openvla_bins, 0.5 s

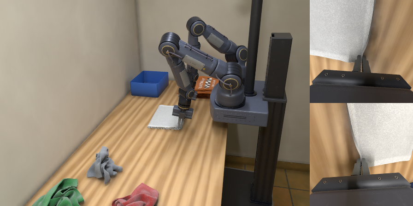R 201 29 1821, -12 89 45, -96 -21 17, 3. L 146 136 1597, -12 89 45, 97 20 -14, 4. Base. Camera 809, -5 -91 -41

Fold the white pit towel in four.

116 107 122 124 134 110 0 117 108 119 121 138 110 12 128 128 128
